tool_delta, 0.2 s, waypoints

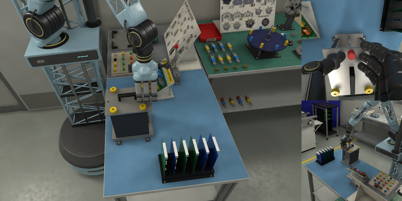R -43 689 655, 1 100 -6, 4 -6 -100, 31, tips 0 -27 175, 30 27 178, 0 27 178, -30 27 178. Base. Camera 928, -3 75 66, 100 4 0

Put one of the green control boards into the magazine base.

R500500500500500500497t500502500i500500500m500499500r500500500 B500500500
